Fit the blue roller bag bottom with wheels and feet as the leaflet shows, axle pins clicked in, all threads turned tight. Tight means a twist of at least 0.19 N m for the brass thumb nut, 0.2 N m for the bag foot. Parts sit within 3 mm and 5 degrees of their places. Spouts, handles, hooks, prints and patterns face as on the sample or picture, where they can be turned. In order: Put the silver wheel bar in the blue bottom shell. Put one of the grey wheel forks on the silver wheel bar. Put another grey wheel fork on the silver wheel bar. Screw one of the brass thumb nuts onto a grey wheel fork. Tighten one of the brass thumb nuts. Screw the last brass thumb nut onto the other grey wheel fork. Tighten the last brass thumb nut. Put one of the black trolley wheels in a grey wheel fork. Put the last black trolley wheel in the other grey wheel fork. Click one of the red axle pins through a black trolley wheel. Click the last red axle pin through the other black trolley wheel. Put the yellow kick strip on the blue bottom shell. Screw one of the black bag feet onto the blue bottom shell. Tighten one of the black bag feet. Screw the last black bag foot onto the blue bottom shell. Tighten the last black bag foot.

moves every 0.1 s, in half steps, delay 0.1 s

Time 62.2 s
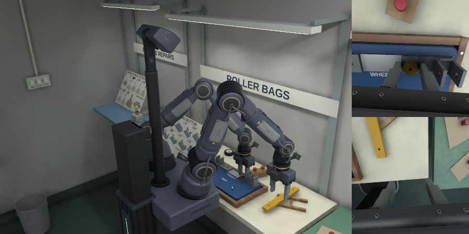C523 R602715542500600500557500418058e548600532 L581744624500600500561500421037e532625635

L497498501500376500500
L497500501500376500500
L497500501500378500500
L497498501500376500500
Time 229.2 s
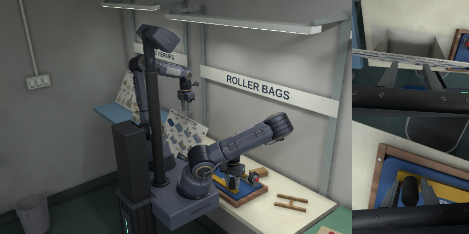C523 R563743601500600499410500543039e598639549 L512686715500600500557500418048e455600669

R498498499500382500478
R499498497500424500500
R498498499500468500500
R499500497
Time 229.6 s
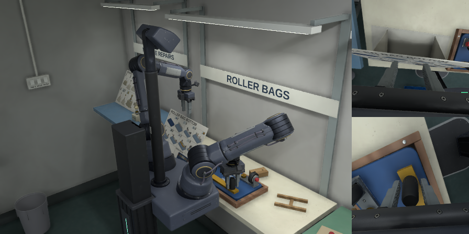C523 R563743601500600499405500468039e598639548 L512686715500600500557500418048e455600669

hold
hold
hold
hold
R498500499500548500500e501504498
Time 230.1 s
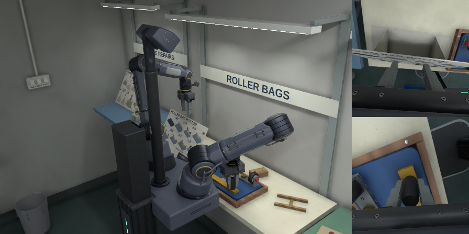C523 R563743601500600499406500466028e598639548 L512686715500600500557500418048e455600669

R498500499500598500500
R498500499500626500500e499496502
R498500499500626500500
R498500499500628500500e498496503
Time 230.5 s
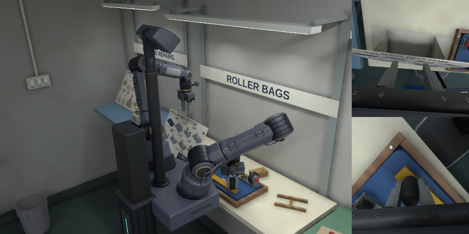C523 R563743601500600500402500519028e598639548 L512686715500600500557500418048e455600669

R498500499500626500500
R498500499500626500500e498496503
R498500499500626500500
R498500499500626500500e497496505
